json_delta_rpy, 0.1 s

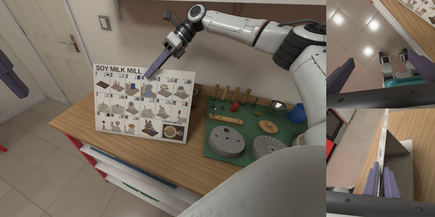R 576 -226 242, 13 72 -69, 67 -57 -47, 10. L 416 144 373, 0 0 -100, 0 -100 0, 128. Base. Head -30 43. Camera 142 -42 496, 63 -37 -68, -50 -87 0

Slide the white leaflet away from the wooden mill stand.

{"right": {"grip": 0.00}}
